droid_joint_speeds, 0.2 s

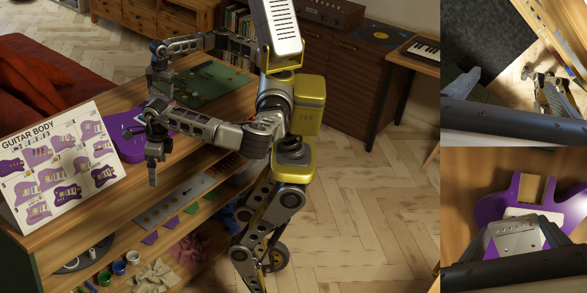R joints 89 38 -87 78 -91 92 143, 530 -224 114, -1 -1 -100, -97 23 0, 83. L joints -15 111 23 99 111 -93 17, 379 431 236, 0 0 -100, 0 -100 0, 110. Torso joints 424. Base. Camera 73 1578 1189, 8 -80 -59, -99 -14 4

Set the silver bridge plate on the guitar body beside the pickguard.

[-0.05, -0.71, 0.00, -0.60, -0.06, -0.07, 0.60, 0.33, 0.01, 0.00, 0.00, 0.01, 0.00, 0.00, 0.00, 0.00, 0.000, 0.000, 0.000, 0.00]
